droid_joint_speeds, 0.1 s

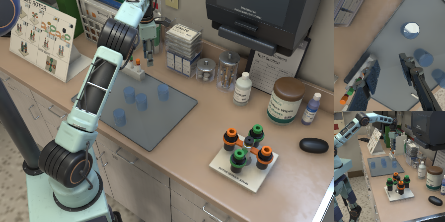R joints -37 48 30 63 -23 75 68, 405 491 179, -1 -1 -100, -6 -100 1, 45. Torso joints 440. Base. Camera 145 -570 1077, 20 63 -75, 94 -33 -3

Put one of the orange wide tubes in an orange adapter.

[-0.49, 0.43, -0.10, -0.77, -0.06, 0.28, 0.20, 0.68, 0.000, 0.000, 0.000, 0.00]
